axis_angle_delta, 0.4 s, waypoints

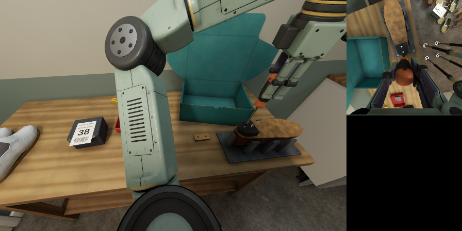R 499 -283 312, 3 -2 -100, -97 23 -3, 31. Base. Head -4 46. Camera 236 -5 499, 69 -5 -72, -7 -100 0

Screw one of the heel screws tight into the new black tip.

position: -0.1 -0.2 -0.1; rotation: -0.02 0.03 1.00 53.4; gripper: 2.2
base: 0.0 0.0 0.0
head: -0.2 -0.1
